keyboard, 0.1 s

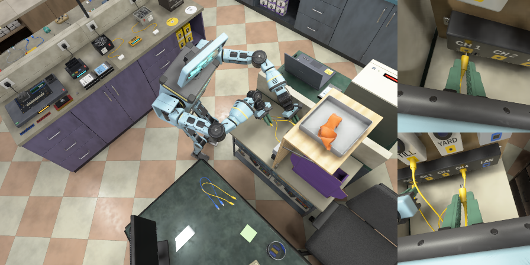R 248 1382 748, 45 76 -48, -74 1 -67, 12. L 450 1511 805, 45 75 -48, -74 1 -68, 11. Base. Camera 1677, -13 88 45, 99 14 0

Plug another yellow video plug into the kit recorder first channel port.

R> x11 L> d1 s1 x11
